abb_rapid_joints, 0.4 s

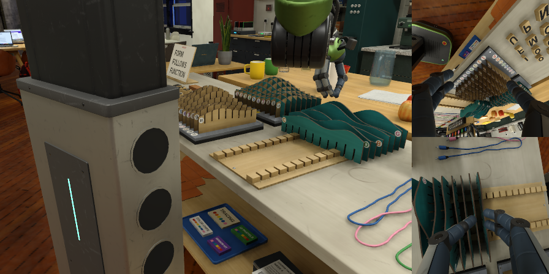R joints -21 16 90 -34 -92 -150, 534 -135 167, -28 -26 -93, -91 39 16, 12, tips 0 -15 145, 12 14 147, -12 14 147. L joints 68 -5 118 51 -88 147, 338 485 209, 30 -31 -90, 93 31 20, 94, tips 0 56 146, 12 -55 147, -12 -55 146. Torso joints 816. Base. Camera -376 -434 381, 72 60 -36, 64 -77 -1
T_ROB_R: MoveAbsJ [-20.7,16.3,89.6,-33.5,-92.3,-150.1], vmax, fine, tool0;
T_ROB_R: g_MoveTo 11.9;
T_ROB_R: Set_thumb [0.0,-15.3,145.5];
T_ROB_R: Set_index [11.5,13.7,146.6];
T_ROB_R: Set_middle [-11.5,13.7,146.6];
T_ROB_L: MoveAbsJ [68.4,-5.3,117.9,51.4,-87.9,146.7], vmax, fine, tool0;
T_ROB_L: g_MoveTo 94.2;
T_ROB_L: Set_thumb [0.0,56.2,145.6];
T_ROB_L: Set_index [11.5,-55.0,146.8];
T_ROB_L: Set_middle [-11.5,-55.2,146.3];
Set_torso [816.0];
Set_base [0.0,0.0,0.0];

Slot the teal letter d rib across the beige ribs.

T_ROB_R: MoveAbsJ [-20.6,16.2,82.2,-33.5,-86.1,-146.2], vmax, fine, tool0;
T_ROB_R: g_MoveTo 12.5;
T_ROB_R: Set_thumb [0.0,-15.5,145.6];
T_ROB_R: Set_index [11.5,14.5,147.1];
T_ROB_R: Set_middle [-11.5,14.5,147.1];
T_ROB_L: g_MoveTo 94.8;
T_ROB_L: Set_thumb [0.0,56.5,145.6];
T_ROB_L: Set_index [11.5,-55.2,146.7];
T_ROB_L: Set_middle [-11.5,-55.6,146.3];
